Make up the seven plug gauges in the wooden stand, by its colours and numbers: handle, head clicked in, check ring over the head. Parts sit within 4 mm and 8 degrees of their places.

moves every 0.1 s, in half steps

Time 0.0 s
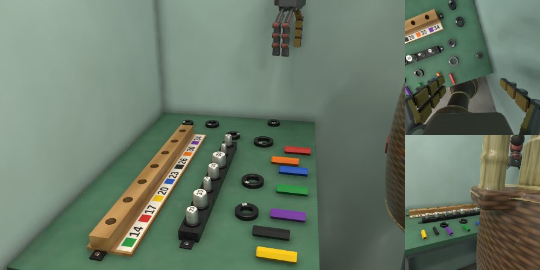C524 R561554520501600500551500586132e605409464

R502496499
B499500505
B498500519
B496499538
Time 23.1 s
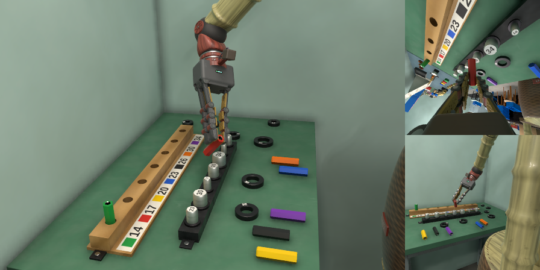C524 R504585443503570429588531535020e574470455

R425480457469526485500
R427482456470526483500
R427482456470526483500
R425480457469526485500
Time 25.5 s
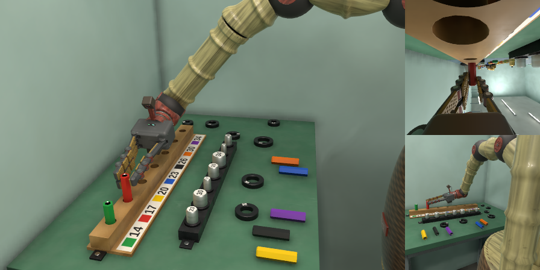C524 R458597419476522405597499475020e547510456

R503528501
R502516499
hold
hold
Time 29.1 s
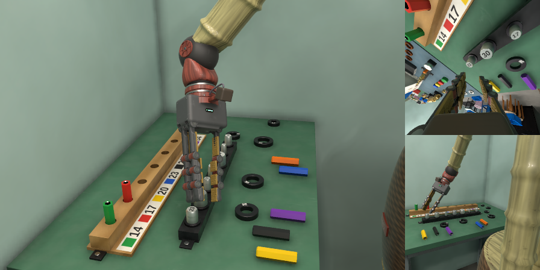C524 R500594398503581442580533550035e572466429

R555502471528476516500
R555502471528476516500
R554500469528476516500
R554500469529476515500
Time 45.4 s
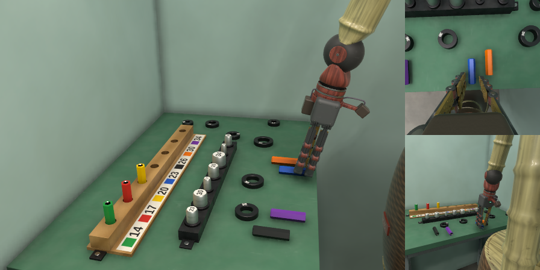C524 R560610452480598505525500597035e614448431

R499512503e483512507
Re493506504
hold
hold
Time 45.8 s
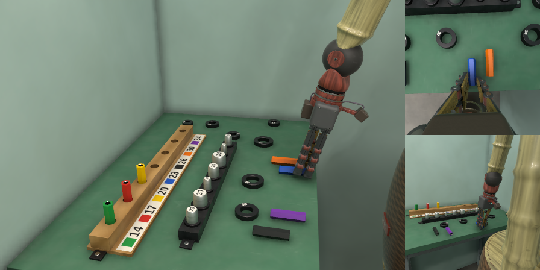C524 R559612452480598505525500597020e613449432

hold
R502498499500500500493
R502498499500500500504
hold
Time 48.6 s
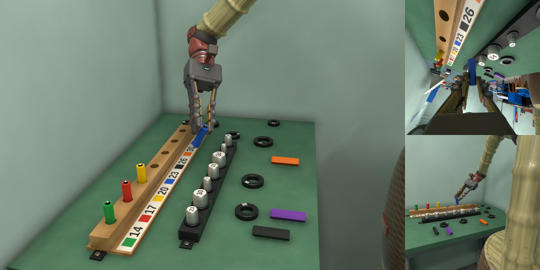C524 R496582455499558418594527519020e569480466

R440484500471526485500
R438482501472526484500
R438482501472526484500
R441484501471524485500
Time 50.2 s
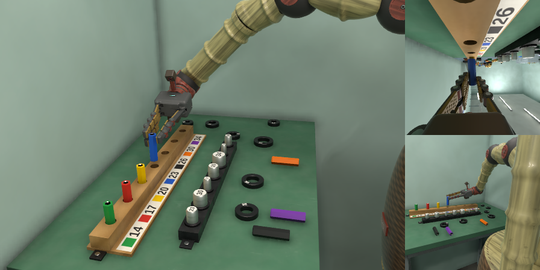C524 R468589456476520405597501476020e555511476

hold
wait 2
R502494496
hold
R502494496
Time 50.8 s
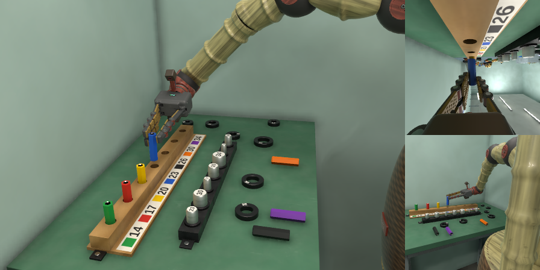C524 R468589456476520405597501476020e555511476

R502496496
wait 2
R501508497501500497500
R501518497502500496500
R501522497502500496500
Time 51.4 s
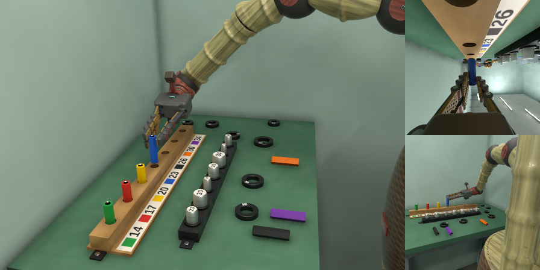C524 R468591455476521405597499476020e555512476

R501520497
R502522499
R502524499
R503526498
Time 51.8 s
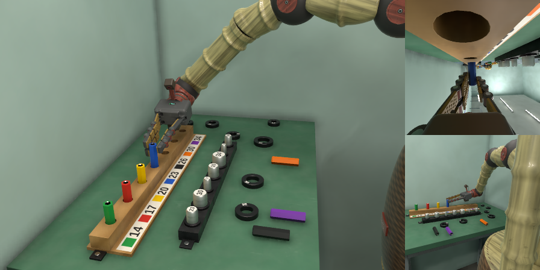C524 R468596456477522405597499476020e554516476

R502526496
R502516496
hold
hold
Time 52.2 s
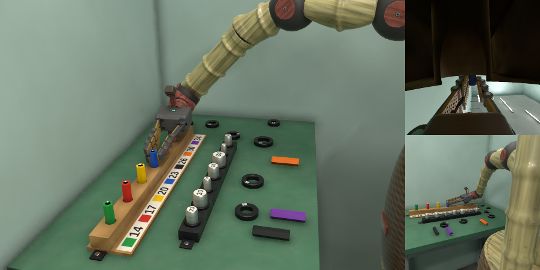C524 R468600455476522405597499476020e553519477

R503498498500500500510
R503498498500498500508
hold
R503498498502500499500
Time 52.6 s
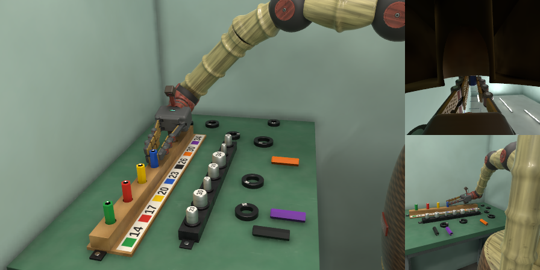C524 R468600455477522405597499476020e553519477

hold
hold
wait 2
R501496497
hold
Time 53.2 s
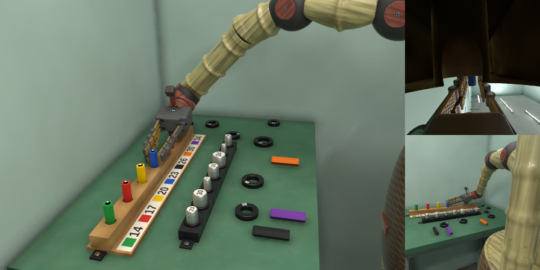C524 R468600455477522405597499476028e553519477

hold
R505466513
R510438522501498502507
R524430505510492506500
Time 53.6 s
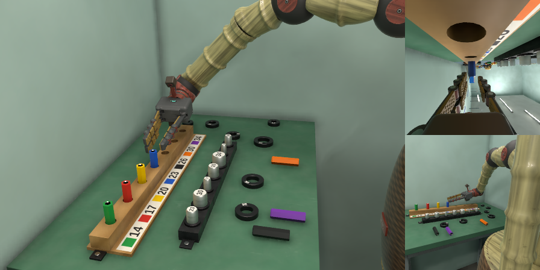C524 R469593458477523405597500477028e555515477

R538450474520484511500
R545472454525478516500
R548492450528476516500
R550506451529474515500
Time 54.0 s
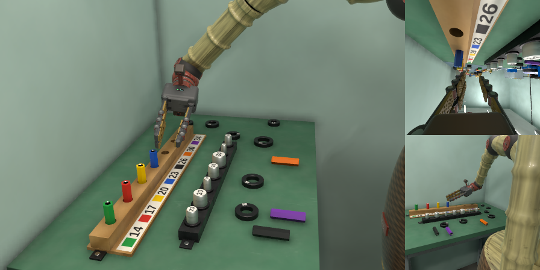C524 R478589450487538408599513492035e558500472

R549504452529474515500
R550504454528474516500
R550502454529474518500
R550504454530476517500
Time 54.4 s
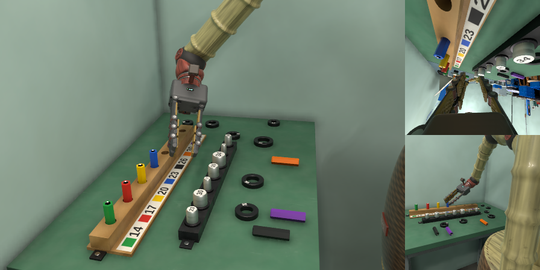C524 R488591441497555416596525513035e561487463

R549502452529476515500
R550504454529476515500
R548504455529474515500
R550502454528474516500
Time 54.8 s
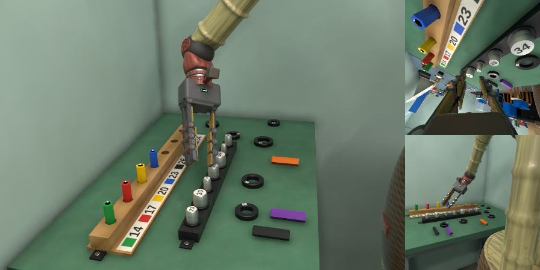C524 R498592431503571429588531535035e567474451

R549502456528476516500
R549502456528476516500
R549502456529476515500
R548502455529476515500
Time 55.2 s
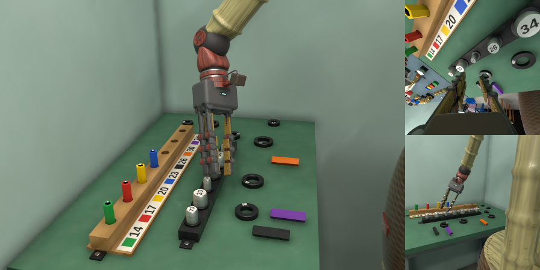C524 R508594422504584446577532555035e576463440

R548502455528476516500
R549502456528476516500
R549502456528476516500
R547502457528476516500
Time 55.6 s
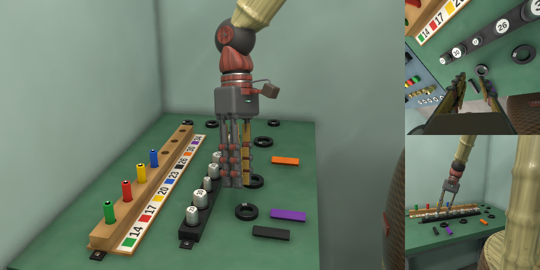C524 R517595412501593464562528573035e586454428

R547502457528476516500
R549502456528476516500
R548500455528476516500
R549502456528476516500
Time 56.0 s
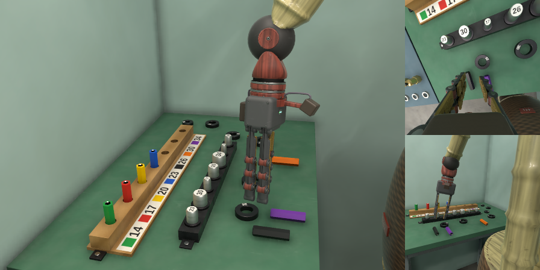C524 R527596403493598484545517587035e597448418

R549502456528476516500
R549504456528476516500
R544506457525478516500
R533516465520482511500
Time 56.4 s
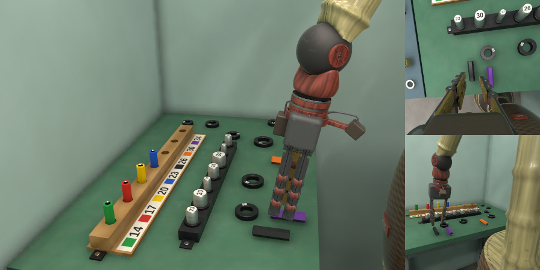C524 R536598394483599501529504596035e607445410

R520522479514488508500
R509518492507494505500
R503506498
R503498501
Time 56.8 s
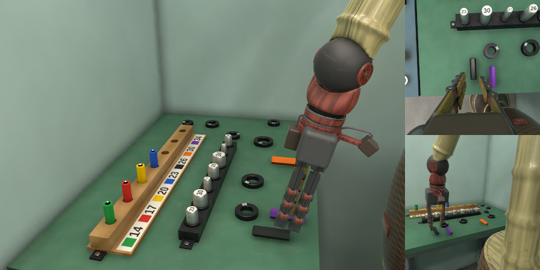C524 R537601392480598506525500597035e607447406

hold
hold
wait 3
R502498503
R503498505
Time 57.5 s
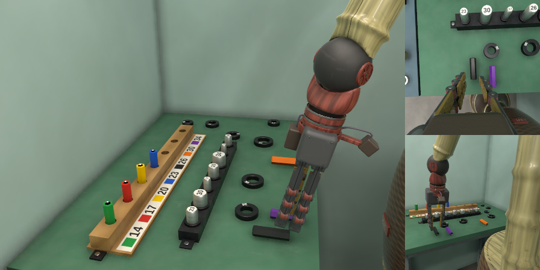C524 R538601392480598505525500597035e607447406

hold
hold
hold
R499512503
R497528506
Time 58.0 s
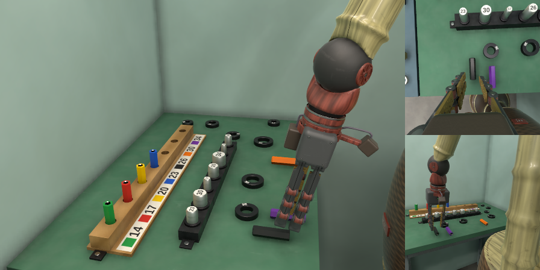C524 R537602392480598505525500597035e606447406

R497536506
R496530505498500501479
R498524504
R499522503
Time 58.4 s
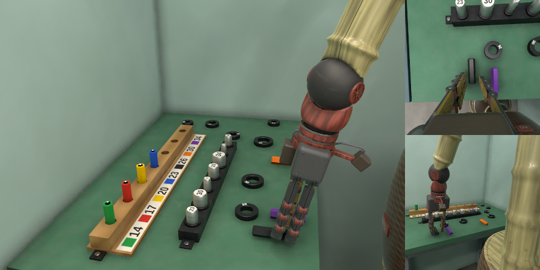C524 R536610393480598505525500597035e600451405

R498512501
hold
hold
hold
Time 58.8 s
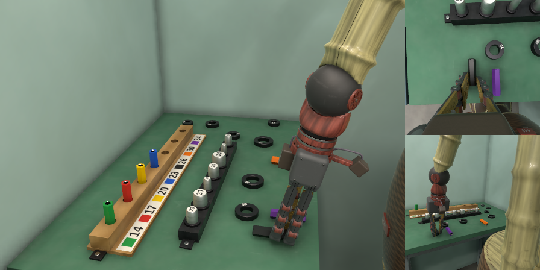C524 R536612393480598505525500597020e599453405

hold
R504496502500500500493
R504496502500500500504
hold
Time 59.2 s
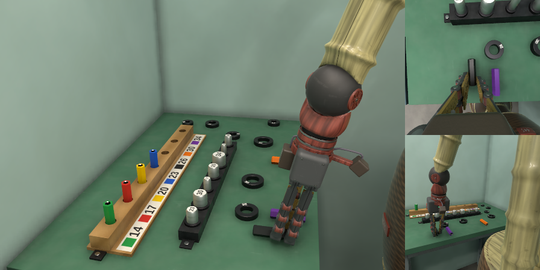C524 R536612394480598505525500597020e599453405

hold
R499462503
R495428507497502499500
R484404525490510494500
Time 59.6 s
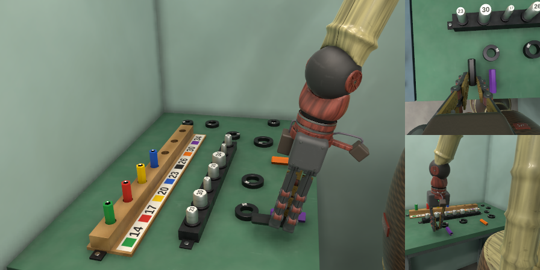C524 R535603394480598504526502597020e603449407

R475408542481516488500
R464430550475520484500
R459456553472522484500
R460478555472524484500
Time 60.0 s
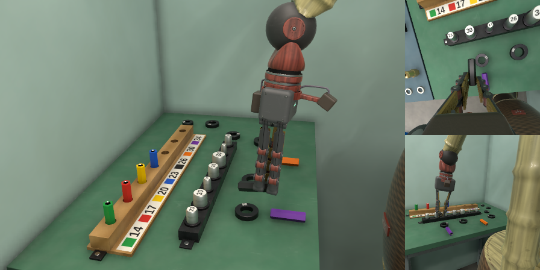C524 R528591404491599488541515590020e605444415

R458486556472524484500
R460492555472524484500
R461494557471524485500
R463494556471524485500
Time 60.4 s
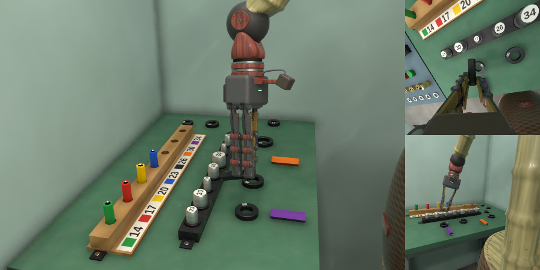C524 R519589415499595468558526577020e594448425

R463492556473524485500
R460494555473522485500
R460494555472522484500
R462494554472524484500
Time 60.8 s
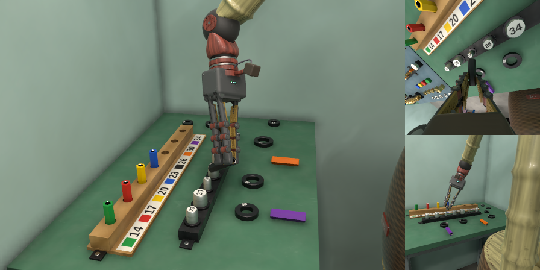C524 R511588425503588452571532563020e582456437

R462494554471524485500
R462494554471524485500
R463494556471524485500
R460492555472524484500
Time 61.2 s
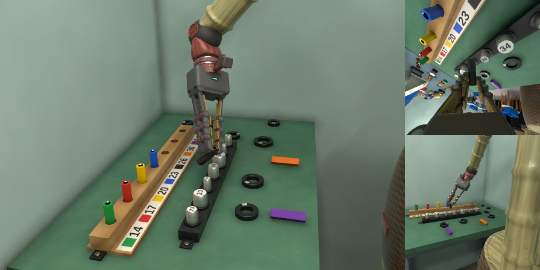C524 R501587438503574432585533540020e573467450

R462494554472524484500
R461494552472524484500
R461494552471524485500
R459492553472524486500
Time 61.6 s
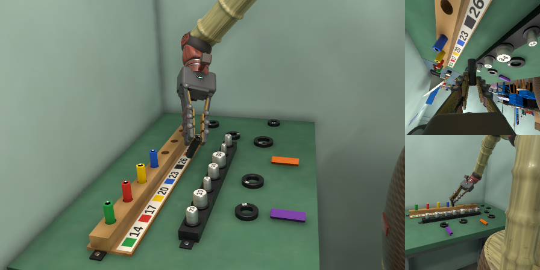C524 R493586449499558419594528519020e566480462

R459492553471524485500
R461492552472524484500
R461494552472526484500
R460492550471526485500
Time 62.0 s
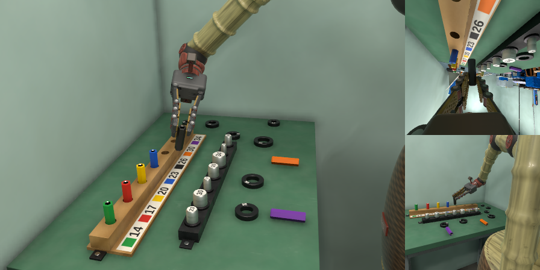C524 R484585461490542410598518498020e562494473

R460492550471524485500
R458494551471524485500
R459498549473524485500
R469510538477520488500
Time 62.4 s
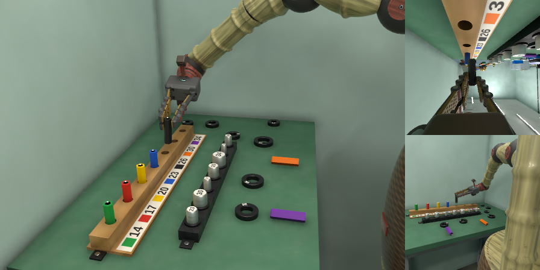C524 R476585471481527406598506482020e560509482

R480518525483514491500
R490518510491508496500
R496508500
R500502496
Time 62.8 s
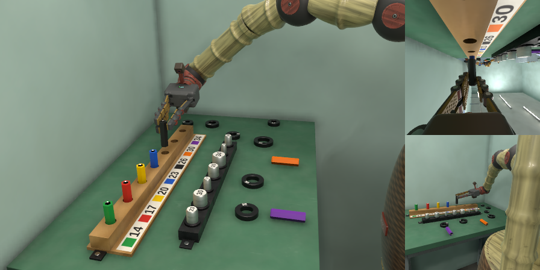C524 R472589474476520405597500475020e559517486

hold
hold
R503498498
hold
hold
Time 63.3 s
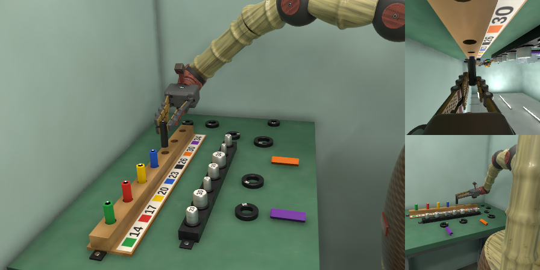C524 R473589474476520405597500475020e559517486

hold
hold
R502496495
R501496493
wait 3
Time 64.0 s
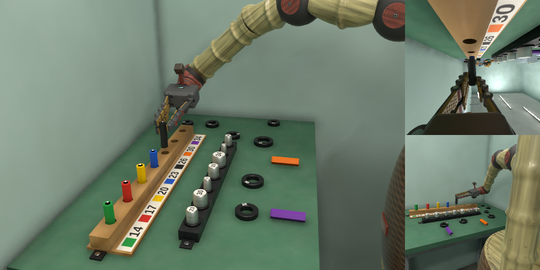C524 R472589474476520405597500475020e559517485

R503506498503502498500
R502518499505502497500
R502522499503502498500
R501520497
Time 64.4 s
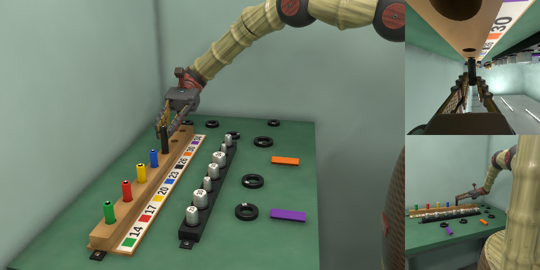C524 R473593474475522406597499474020e559518485

R501520497
R502524496
R502526496
R502524496
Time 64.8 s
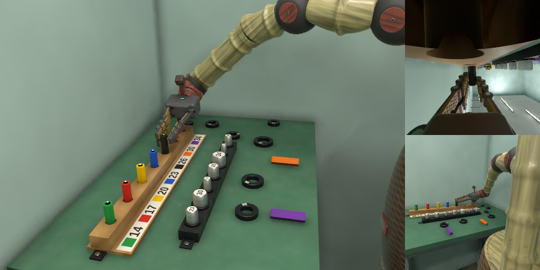C524 R472599474475522406597499474020e558522486

R502514499
hold
hold
R502496496
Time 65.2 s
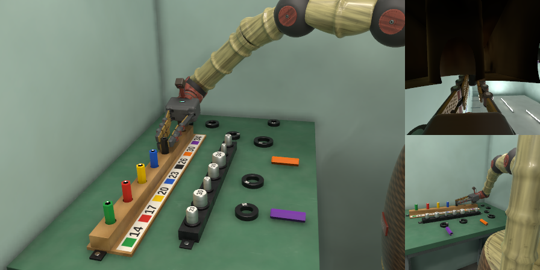C524 R473600474475522406597499474020e558524486

R502498496500500500510
R502498496500500500508
hold
hold
hold
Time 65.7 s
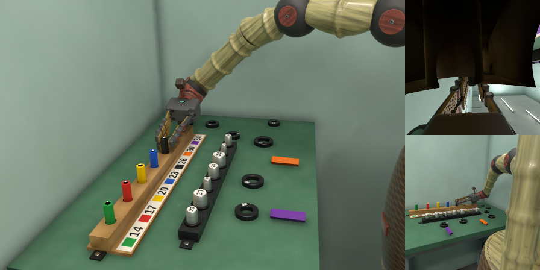C524 R473601474475522406597499474026e558524486

hold
hold
hold
hold
R507466512
